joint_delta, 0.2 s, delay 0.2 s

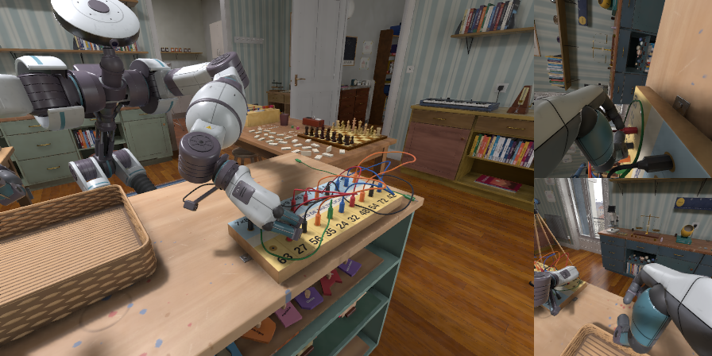R joints 139 80 -92 102 96 -54 40, 760 -429 228, 6 48 -88, 99 -13 0, 11, tips 24 36 133, 26 81 136, 8 54 92. L joints 134 1 -117 67 40 -69 47, 993 -87 62, 42 64 -64, -88 46 -12, 0, tips 21 -48 132, 28 -67 134, 9 -55 79. Torso joints 280. Camera 1193 -467 372, -53 74 -41, 82 58 -2

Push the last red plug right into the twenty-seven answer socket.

R501500500500500499500501t500500500i500500500m500500500 L503501503504504496492508t502512503i498487501m500502511
